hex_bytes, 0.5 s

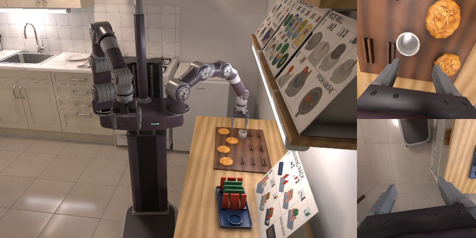R -221 609 1106, 0 100 0, 100 0 4, 94. L 397 926 1686, 0 100 0, -99 0 14, 76. Base. Camera 998, 0 46 89, 100 0 0

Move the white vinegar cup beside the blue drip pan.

8008008008008008000009BA6DF85580D7EB7FF31B800800800
